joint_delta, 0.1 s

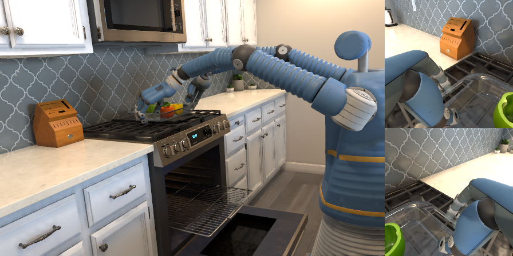R joints 122 -1 27 47 -70 -54 114, 1032 -195 1012, 47 18 -87, 45 -89 6, 41, tips 30 40 197, 36 112 199, 7 101 197, -22 106 194. L joints 122 0 30 47 -74 -55 114, 1032 191 1013, 47 -18 -87, -46 -88 -7, 42, tips 30 -40 198, 36 -113 200, 7 -102 197, -22 -106 194. Torso joints 81. Camera -84 1539 1284, 52 -83 -20, -85 -51 -7

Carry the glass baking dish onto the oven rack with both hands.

R509502495511492507502485t498527493i500480496m500500500r500500500 L508503496510493507499485t498472492i500520495m500500500r500500500
